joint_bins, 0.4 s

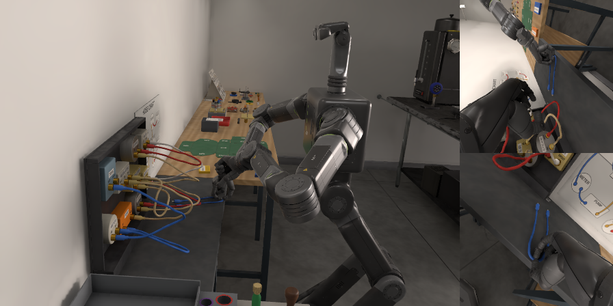R joints 61 50 -101 120 17 -57 83, 379 -136 817, -2 8 -100, 98 22 0, 0, tips 19 38 107, 21 53 108, 7 45 63, -10 43 56, -22 42 51. L joints 51 58 -70 138 32 -48 -18, 390 99 983, 72 0 -69, -1 100 0, 13, tips 17 -28 106, 17 -67 108, 6 -43 74, -10 -40 66, -21 -39 60. Torso joints 347. Base. Camera 309 1445 1513, 3 -96 -29, -100 -4 4

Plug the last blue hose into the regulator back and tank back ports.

128 128 128 128 128 128 128 25 127 115 131 126 143 131 128 127 136 128 126 135 128 127 133 128 128 128 128 128 128 128 8 128 124 127 129 131 127 129 128 127 128 128 127 128 128 127 128 128 128 128
